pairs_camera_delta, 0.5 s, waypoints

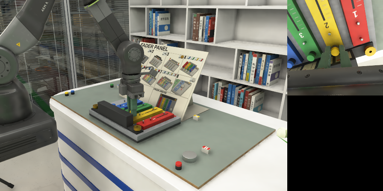R -43 62 961, 1 94 34, 44 30 -84, 18. Base. Camera 465, -1 -94 -34

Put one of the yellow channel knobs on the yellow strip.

position x=+0 y=+11 z=+4 rotation rx=+0.0 ry=-0.4 rz=-0.4 grip=-17 | base forward=+0 left=+0 turn_left=+0.0
